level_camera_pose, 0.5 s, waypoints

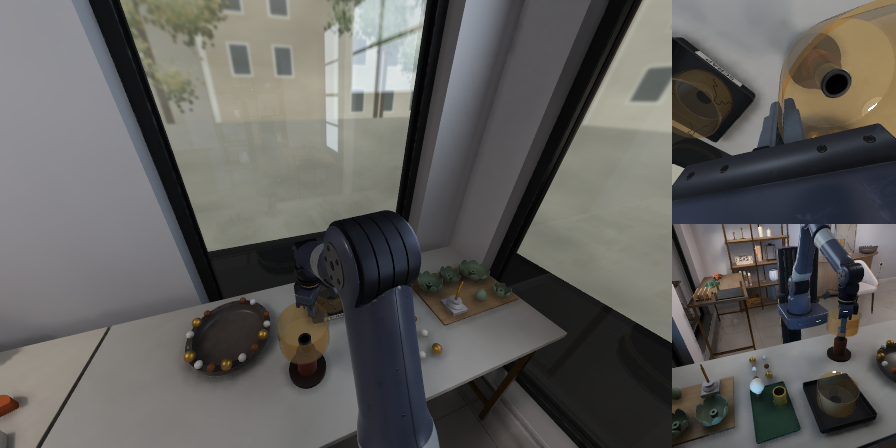R -73 582 471, 0 100 0, -25 0 -97, 5. Base. Camera 775, 0 50 87, 100 0 0
R482645368500600500475500403005 B500500500

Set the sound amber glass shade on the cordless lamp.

R481654368500600500474500403000
